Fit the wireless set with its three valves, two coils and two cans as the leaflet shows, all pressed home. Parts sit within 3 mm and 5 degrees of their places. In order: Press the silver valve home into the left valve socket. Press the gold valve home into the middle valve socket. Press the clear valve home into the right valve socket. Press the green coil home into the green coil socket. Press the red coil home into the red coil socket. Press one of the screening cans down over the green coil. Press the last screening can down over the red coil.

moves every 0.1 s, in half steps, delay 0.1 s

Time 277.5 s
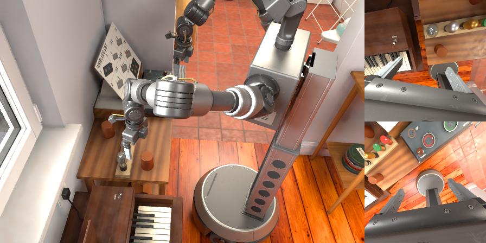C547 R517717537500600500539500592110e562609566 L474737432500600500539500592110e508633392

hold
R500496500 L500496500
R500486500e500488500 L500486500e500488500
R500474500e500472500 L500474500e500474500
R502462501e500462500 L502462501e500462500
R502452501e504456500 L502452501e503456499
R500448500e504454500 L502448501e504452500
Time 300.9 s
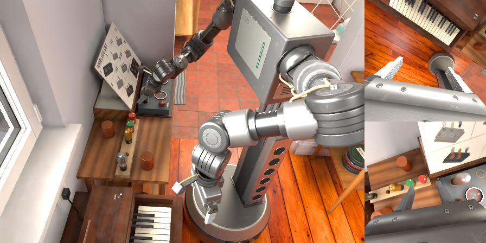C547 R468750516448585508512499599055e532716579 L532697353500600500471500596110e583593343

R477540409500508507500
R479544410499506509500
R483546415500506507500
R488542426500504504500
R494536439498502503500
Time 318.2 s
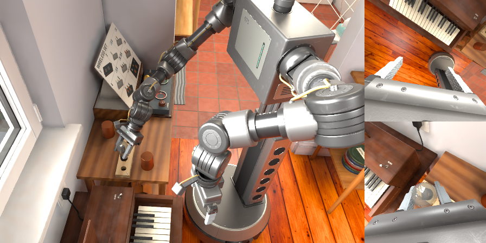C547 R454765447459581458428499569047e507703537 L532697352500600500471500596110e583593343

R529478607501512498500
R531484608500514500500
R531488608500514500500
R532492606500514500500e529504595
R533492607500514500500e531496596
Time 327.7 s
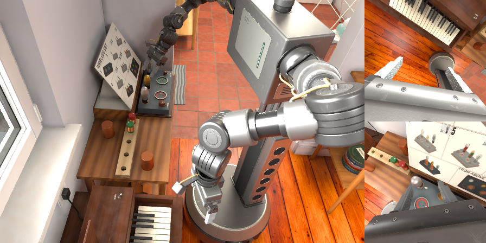C547 R472746559453580463437498577063e539666633 L532697353500600500471500596110e583593343

R475528394501468498500
R476532397501468498500
R475536398500466500500
R475542398500468500500
R476546404501470498500
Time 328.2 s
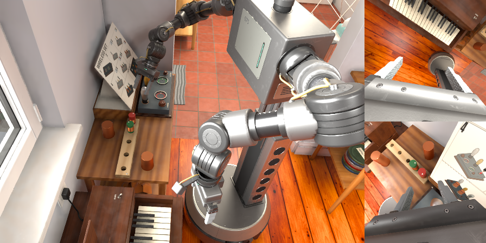C547 R465754531467581451417499555063e527688614 L532697353500600500471500596110e583593343

R478548412501474498500
R479544422500482500500
R482538439500490500500
R488526459
R494514477
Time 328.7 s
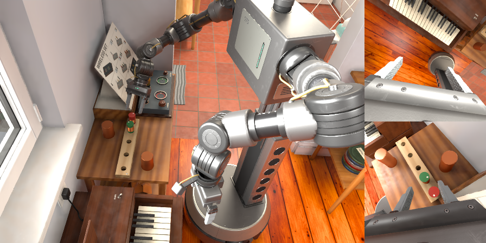C547 R460765509478581446407500537063e516698592 L531697353500600500471500596110e583593343

R498506492
hold
hold
hold
hold
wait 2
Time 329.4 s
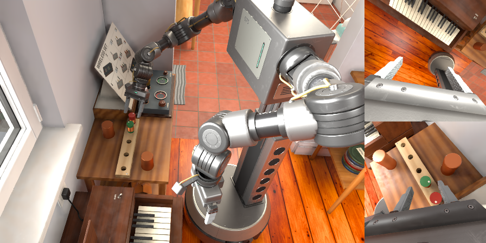C547 R459767506478581446407499537063e515699589 L532697353500600500471500596110e583593343

R499514494503498499485
R494532487506498499500
R489552476509500497500
R488562471512502496500
R491560470512500496500
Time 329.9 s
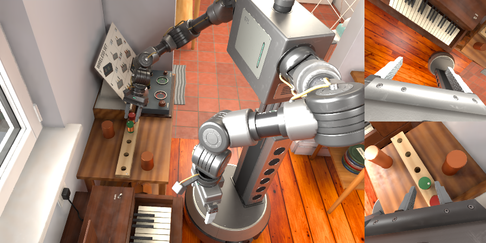C547 R457775502480584450407499536048e513701583 L532697353500600500471500596110e583593343

R492548476
R494534484504500498500
R495522490
R496510495
hold
